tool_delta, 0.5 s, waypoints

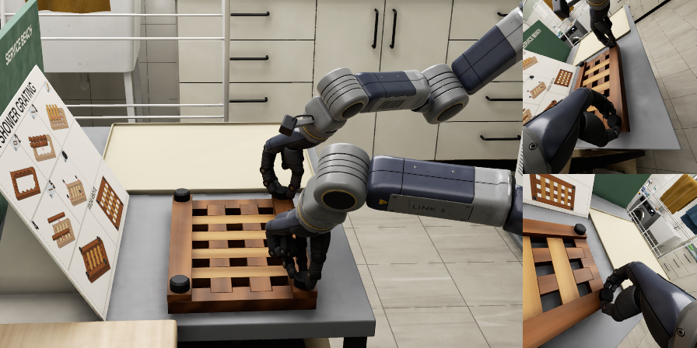R 50 615 1319, 0 100 0, -71 0 70, 23, tips 15 28 124, 24 65 125, 6 66 125, -10 43 56, -22 41 51. L 74 613 1015, 0 100 0, 43 0 -90, 22, tips 16 -28 124, 24 -66 125, 6 -65 125, -10 -42 56, -22 -42 51. Base. Camera 1545, 1 41 91, 100 -2 0

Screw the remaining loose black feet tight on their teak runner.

R500500499499499533510t499495500i500506500m500505500r500499500l501499501 L501499499500500534509t500505500i500495500m500495500r501500500l501501500 B500500500
